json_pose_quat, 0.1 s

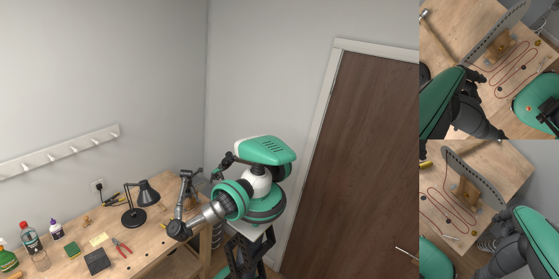R 346 -106 211, -30 9 -95, 93 23 -27, 72, tips 15 -12 123, 15 106 124, 6 43 75, -10 40 67, -21 39 60. L 348 122 219, -52 -3 -85, -84 21 50, 72, tips 15 12 123, 15 -106 124, 6 -44 75, -10 -40 66, -21 -39 60. Base. Camera -531 955 1406, 58 -63 -52, -72 -69 3
{"right": {"position": [0.346, -0.106, 0.211], "rotation": [0.147, -0.618, -0.770, 0.058], "gripper": 0.072, "thumb": [0.015, -0.012, 0.123], "index": [0.015, 0.106, 0.124], "middle": [0.006, 0.043, 0.075], "ring": [-0.010, 0.040, 0.067], "little": [-0.021, 0.039, 0.060]}, "left": {"position": [0.348, 0.122, 0.219], "rotation": [0.221, 0.608, -0.746, -0.157], "gripper": 0.072, "thumb": [0.015, 0.012, 0.123], "index": [0.015, -0.106, 0.124], "middle": [0.006, -0.044, 0.075], "ring": [-0.010, -0.040, 0.066], "little": [-0.021, -0.039, 0.060]}, "base": [0.000, 0.000, 0.000]}

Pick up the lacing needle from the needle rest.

{"right": {"position": [0.344, -0.105, 0.212], "rotation": [0.146, -0.618, -0.770, 0.058], "gripper": 0.071}, "left": {"position": [0.347, 0.123, 0.220], "rotation": [0.221, 0.608, -0.747, -0.156]}, "base": [0.017, -0.011, -0.004]}
